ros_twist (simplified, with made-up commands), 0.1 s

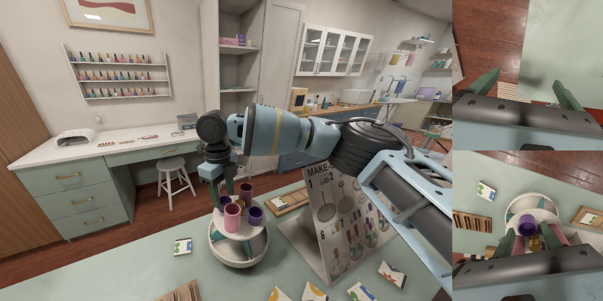R 526 -151 162, -11 -7 -99, 52 -85 0, 53. L 344 428 170, 1 0 -100, 0 -100 0, 110. Base. Camera 215 -34 473, 83 -33 -44, -37 -93 0

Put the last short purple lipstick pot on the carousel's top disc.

right_twist: {linear: {x: 0.000, y: -0.005, z: 0.199}, angular: {x: 0.00, y: 0.00, z: 0.00}}
right_gripper: {position: 0.053}
left_twist: {linear: {x: 0.000, y: 0.000, z: 0.000}, angular: {x: 0.00, y: 0.00, z: 0.00}}
left_gripper: {position: 0.110}
cmd_vel: {linear: {x: 0.000, y: 0.000}, angular: {z: 0.00}}
